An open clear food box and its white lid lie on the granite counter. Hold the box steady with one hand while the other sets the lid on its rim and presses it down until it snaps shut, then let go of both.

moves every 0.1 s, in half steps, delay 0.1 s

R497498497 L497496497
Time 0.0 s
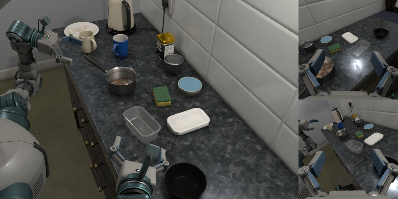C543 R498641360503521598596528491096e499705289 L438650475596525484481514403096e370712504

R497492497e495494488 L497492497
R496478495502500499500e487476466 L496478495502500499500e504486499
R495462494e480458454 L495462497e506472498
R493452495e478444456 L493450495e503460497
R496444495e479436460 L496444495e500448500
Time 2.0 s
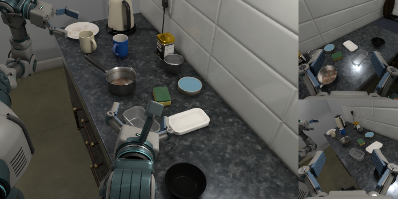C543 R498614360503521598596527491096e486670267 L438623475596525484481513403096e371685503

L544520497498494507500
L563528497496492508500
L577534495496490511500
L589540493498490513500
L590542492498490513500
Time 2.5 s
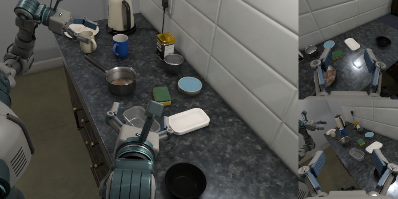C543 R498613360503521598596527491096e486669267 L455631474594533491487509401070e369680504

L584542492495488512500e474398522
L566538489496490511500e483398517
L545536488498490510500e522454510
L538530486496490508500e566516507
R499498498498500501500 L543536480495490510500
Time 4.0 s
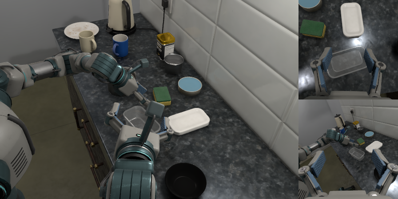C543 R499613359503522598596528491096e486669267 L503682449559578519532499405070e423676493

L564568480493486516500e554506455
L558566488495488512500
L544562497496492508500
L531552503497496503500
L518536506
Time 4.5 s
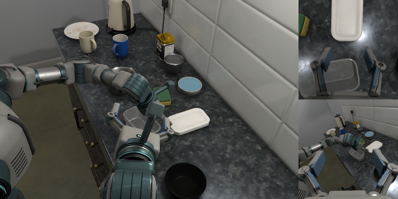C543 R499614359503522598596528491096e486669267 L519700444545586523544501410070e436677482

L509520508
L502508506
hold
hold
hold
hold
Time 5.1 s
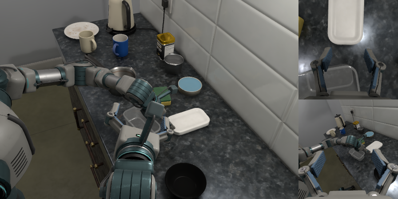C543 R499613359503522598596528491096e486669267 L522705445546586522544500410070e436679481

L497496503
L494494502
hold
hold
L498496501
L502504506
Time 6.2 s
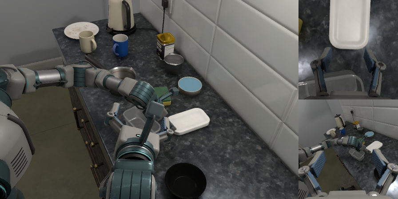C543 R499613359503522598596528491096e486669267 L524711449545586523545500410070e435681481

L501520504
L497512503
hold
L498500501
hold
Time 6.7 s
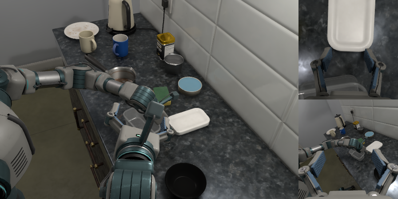C543 R499613359503522598596528491096e486669267 L524716450545586523544500410070e434683481

hold
L497496500500500500473
hold
hold
hold
hold
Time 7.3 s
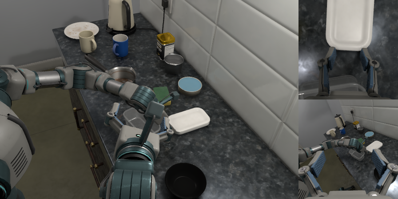C543 R499613359503522598596528491096e486669267 L524716449545586523544501410049e434683481

hold
L498498501500500500493
L498498501500500500504
hold
hold
hold
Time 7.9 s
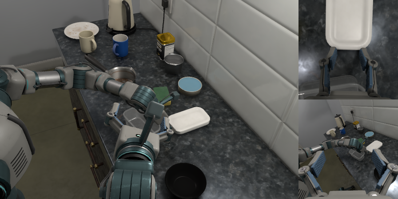C543 R499613359503522598596528491096e486669267 L524716449545586523544501410049e434683481

hold
L497486503
R497498503 L497474503
R498506510499498498500 L498454501
R500518518499494496500 L497438503
R504536533498490494500 L497428505502502499500
R507552546495486494500 L492428509502506499500
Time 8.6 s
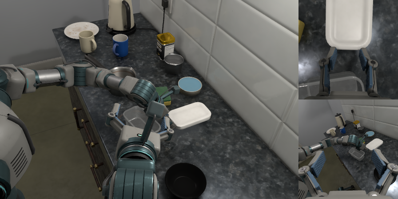C543 R499616361501522598596527493096e486670268 L524707450545586523544500410049e436680481

R509566558494482492500 L486440514500512500500
R510576565494480490500 L480456520500520500500
R510580568493480488500 L472476526500528500500
R511580569493480488500 L468488530500534500500
R510580568491478489500 L467496533500536500500
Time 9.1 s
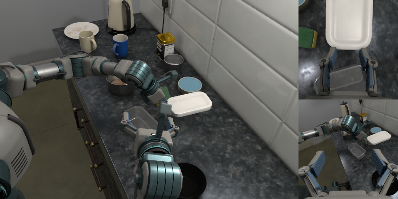C543 R503635376487527595598519508096e489681279 L520694454548586516530501405049e431674488

R511580566491478489500 L469498531498536501500
R513580565494480490500 L472498532500536503500
R513580565494480490500 L473498533500538500500
R513580565491480489500 L476498533500538500500
R513580565491480489500 L477498532500538500500
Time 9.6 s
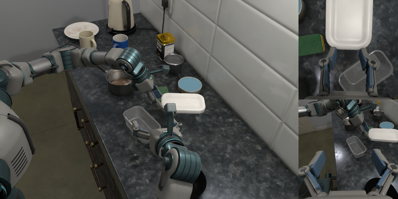C543 R507660396469536588595510529096e491689298 L512694464550586497492501400049e415672499

R512580563493480488500 L480496532500536500500
R513580562493480488500 L482496531500536500500
R513578562493480488500 L485496529500538500500
R515578561493482488500 L488498529501538502500
R513578559493482488500 L489498527501536502500
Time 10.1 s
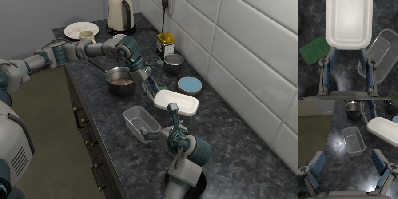C543 R511681412457545579589504546096e492690312 L508693471547586481460501408049e409671502

R514576557494482490500 L491496526500536500500
R509574545494486492500 L492496525502536499500
R506570532495492494500 L495496522502536499500
R503562519 L496496517501534502500
R499548508500500497500 L498496513501528502500
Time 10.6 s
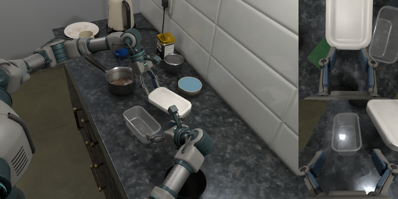C543 R514702427449552568580501559096e492689329 L506694479537586466431501428049e409670502

R497534503 L498496510502520499500
R497520500 L498496504502512499500
L498496501
L497496500501502502500
hold
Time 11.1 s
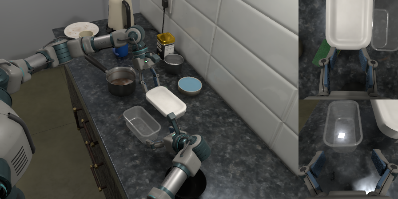C543 R514712429449553568580500560096e490691331 L506693482531586460420501440049e412669501

hold
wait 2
L500496494
R496494495
hold
L499496496
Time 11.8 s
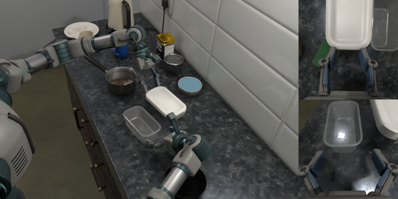C543 R514711428450553568580500560096e490692331 L506693482530587461420501441049e413669501

hold
hold
R493504498 L497496497
R486512502
R476520509e486518514
R470524520
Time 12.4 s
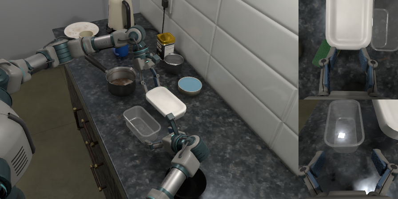C543 R512713429450553568580500559096e489693330 L506693482530587461420501441049e413669501

R468522527
R471516527
R478510521
R485504513
R491500505
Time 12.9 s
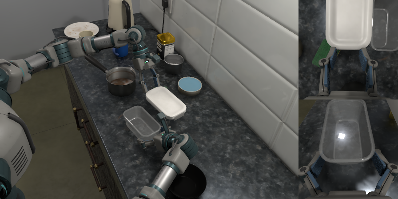C543 R505719436449553568580500560096e486697334 L506693482530587461420501441049e413669501

hold
hold
hold
R499496498500500500473
hold
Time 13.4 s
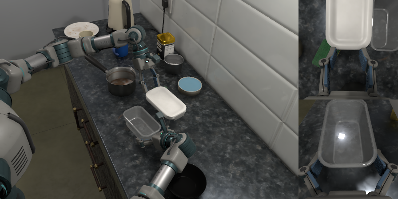C543 R504719437450553568580500559096e485697335 L506693482530587461420501441049e413669501

R497496497
hold
hold
hold
R499496496500500500491
hold
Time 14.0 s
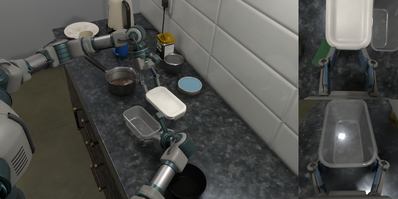C543 R504719437449553568580500559077e485697335 L506693482530587461420501441049e413669501

hold
R499496498
hold
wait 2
L491496492
L480496486499500498500
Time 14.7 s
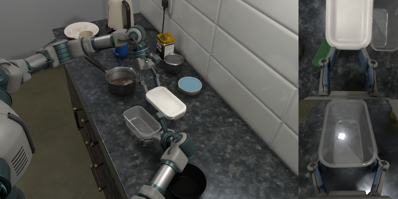C543 R505719437449553568580500559077e485697335 L506693482530587461420501441049e413669501

L465496477
L450498469
L441498464
L437500459
L442502460497500500500
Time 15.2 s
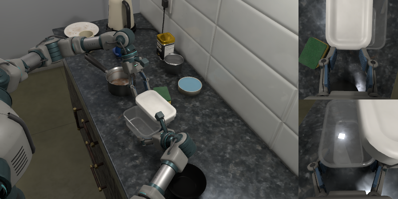C543 R504719437449553568580500559077e485697335 L494694475531587461420502440049e403670504

L452506465
L463510471
L473510478
L483506486
L488502489
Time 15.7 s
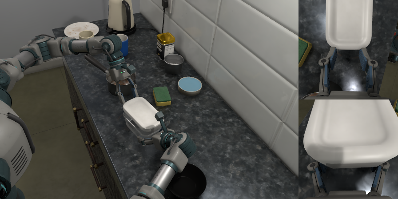C543 R504719437449553568580500559077e485697335 L484697468532586460420502440049e392670507

hold
L497498497
hold
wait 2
L497500497
L497506497498500501500
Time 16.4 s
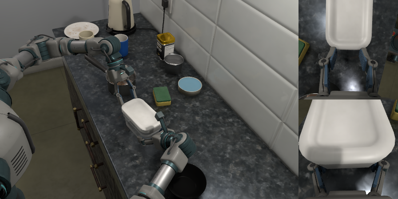C543 R504719437449553568580500559077e485697335 L483698467531586460420502440049e391670507

L499508496
L500508497
L499508498
L497508497
L497506497
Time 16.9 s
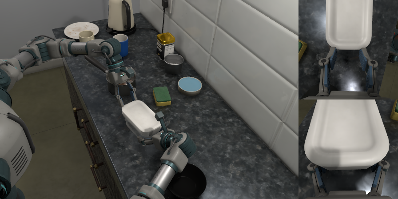C543 R505719437449553568580500559077e485697335 L483700467531586459420500440049e390671507

L499504498
L499502498
L500500497
L500500497
L502500499
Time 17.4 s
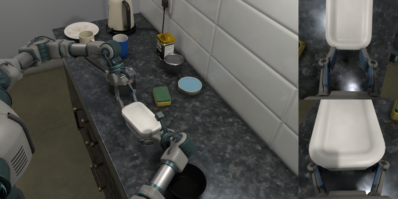C543 R504719437449553568580500559077e485697335 L483702467531586460420501440049e390671507

hold
L500498497
L499500496
L499500493
L498500494
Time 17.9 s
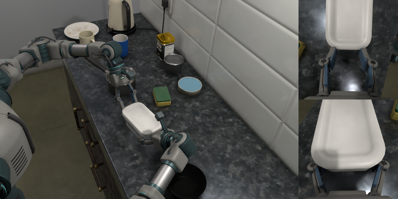C543 R505719437449553568580500559077e485697335 L484703467531586460420500440049e390672507

L499502496
hold
L500500497
hold
hold
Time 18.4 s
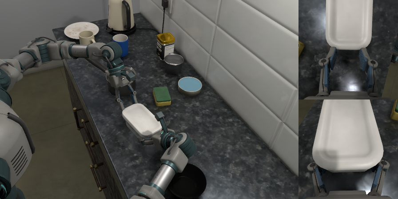C543 R505719437449553568580500560077e485697335 L484704467531586460420500440049e390672506

L497496497
L497496497500500500517
hold
hold
hold
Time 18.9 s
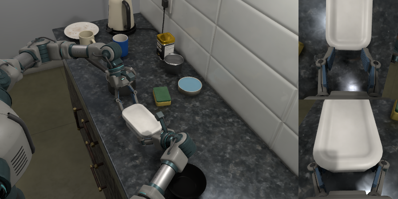C543 R504719437449553568580500560077e485697335 L484704467531586460420500440064e390672506

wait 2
L500494497
L500486497
L499478496
L500468494
L505462488502498499500
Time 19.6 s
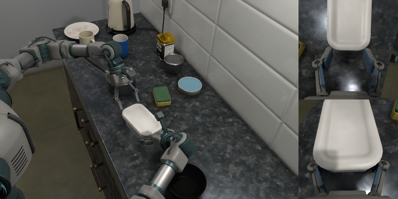C543 R504719437449553568580500560077e485697335 L484702467531586459420500440066e391672507

L516462476502494499500
L527470461500492500500
L540482445501490502500
L545492439501488502500
L543496443500488500500
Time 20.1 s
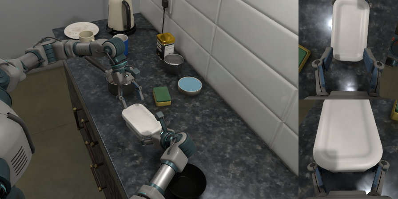C543 R504719437450553568580500559077e485697335 L490695459533586462423501436066e400672505

L535498452500490500500
L523498465500492500500
L513496478
hold
hold
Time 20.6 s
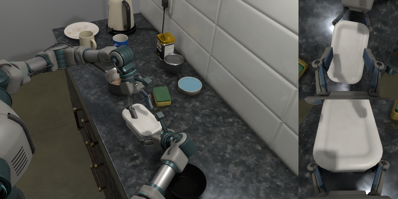C543 R505719437449553568580500559077e485697335 L498695448535587465429500430066e411674500

hold
hold
L499502496502500499460
L499506496502500499460
L497512497500500500460
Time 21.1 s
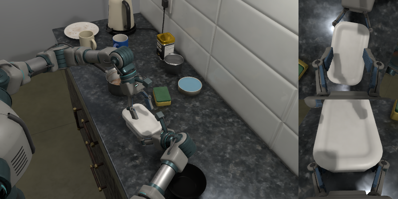C543 R504719437449553568580500559077e485697335 L499696448535587465429501430061e411674500

L499516498500500500460
L499518498500500500465
L499516498
L499514498
L497512497
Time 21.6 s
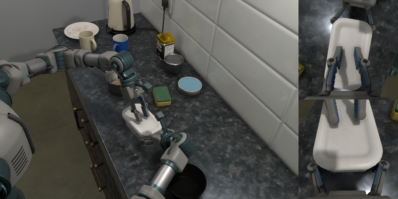C543 R504719437449553568580500559077e485697335 L499701448535587465429500430026e410676500

L497510497
L499512498
L500510500
hold
hold
R497496497500500500519 L500502500501498502540
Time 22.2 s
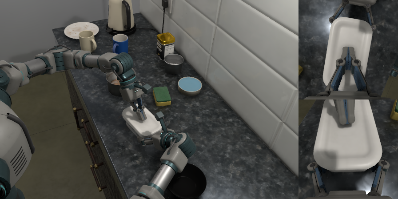C543 R504719437450553568581500559077e485697335 L498702448536586465429501430000e410677500

L500494500501498502540
L500480497500500500540
L497464497500500500540
R504494492 L494450502502500499533
R508490485 L488446507500500497500
